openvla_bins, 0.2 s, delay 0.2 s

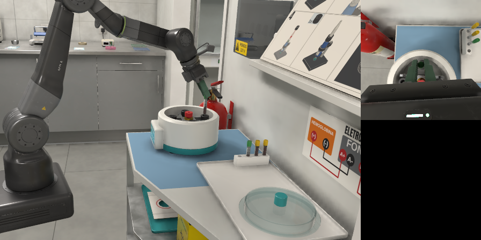R 94 -99 1327, 43 79 44, 32 32 -89, 14. Base. Camera 532, 5 -95 -32

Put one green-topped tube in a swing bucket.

128 142 132 128 128 128 22 128 128 128
